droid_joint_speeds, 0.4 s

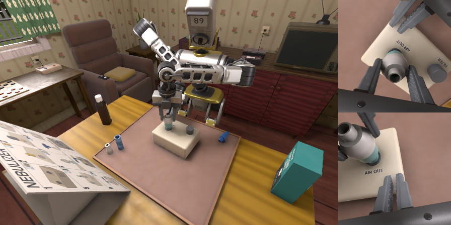R joints 134 3 -124 114 -98 59 -65, 442 -1 99, 62 -4 -78, -7 -100 0, 7. L joints 108 11 -94 69 106 -96 -101, 503 30 147, 1 0 -100, -36 93 -1, 42. Torso joints 341. Base. Camera 951 299 584, -68 -40 -62, -49 87 -3

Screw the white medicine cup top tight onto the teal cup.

[0.00, 0.00, 0.00, 0.00, 0.00, 0.00, 0.00, 0.92, 0.00, 0.00, 0.00, 0.00, 0.00, 0.00, -0.02, 0.47, 0.000, 0.000, 0.000, 0.000]
